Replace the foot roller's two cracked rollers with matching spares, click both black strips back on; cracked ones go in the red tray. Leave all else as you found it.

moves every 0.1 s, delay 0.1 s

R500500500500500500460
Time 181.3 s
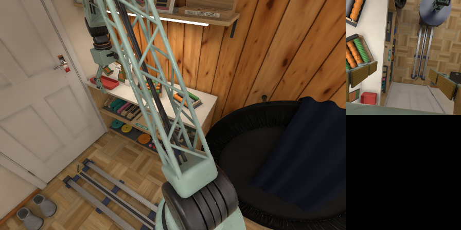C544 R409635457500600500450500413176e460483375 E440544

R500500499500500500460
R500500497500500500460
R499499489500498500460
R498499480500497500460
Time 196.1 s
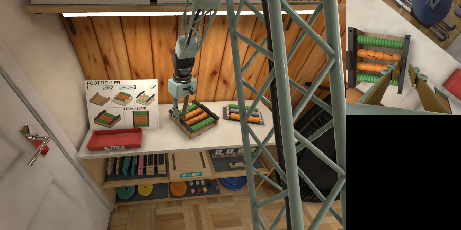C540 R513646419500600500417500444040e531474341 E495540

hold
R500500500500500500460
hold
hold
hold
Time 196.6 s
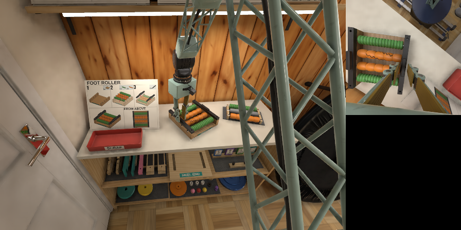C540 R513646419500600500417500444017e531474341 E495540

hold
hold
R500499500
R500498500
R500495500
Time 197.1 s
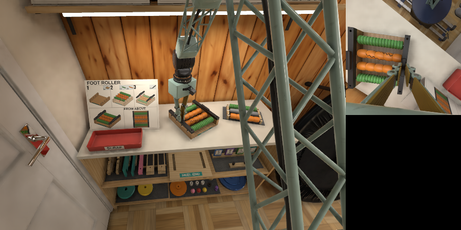C540 R513646418500600500417500444013e531474341 E495540

R500490500
R500487500
R500488500
R500489500
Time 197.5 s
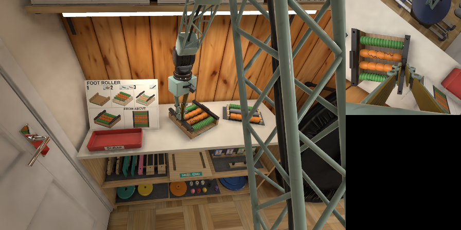C540 R513641419500600500417500444013e532472338 E495540

R500492500
R500495500
hold
R500499500
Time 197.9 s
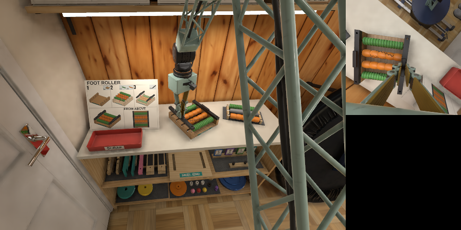C540 R513639419500600500417500444013e532471337 E495540

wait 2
R502497500
R504495498500499500500
R510492495500498500500
R518493492500496500500
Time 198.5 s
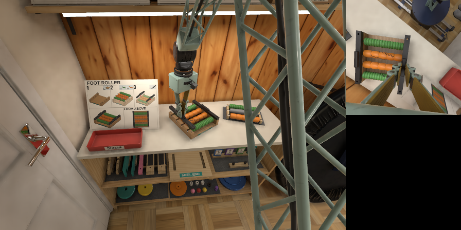C540 R515637418500600500418500443013e534470335 E495540

R529495488500494500500
R537498485500493500500
R545499483499492499500
R548500483499491499500
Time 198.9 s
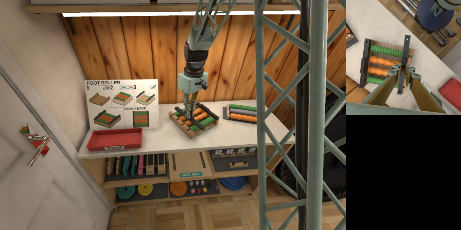C540 R530635412499600501424500435013e542466331 E495540

R549500483499490499500
R550499483499490498500
R551499485499490498500
R551501487499490498500
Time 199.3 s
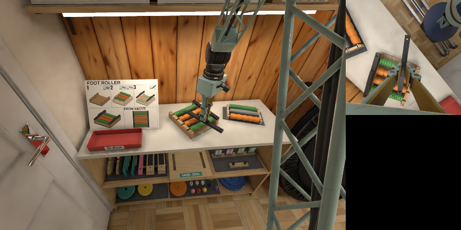C540 R551636405498600500434499425013e553463326 E495540

R552500488499491498500
R552500490499491498500
R552501493500490498500
R553504497500490497500
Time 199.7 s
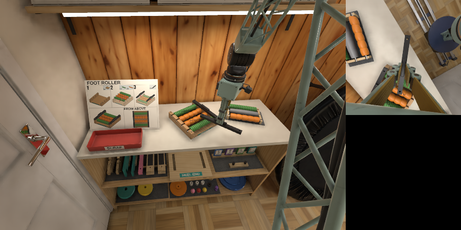C540 R572636401498600500446499416013e564462324 E495540

R553509500499490497500
R553514505499490498500
R551519511500490498500
R549523515500491498500
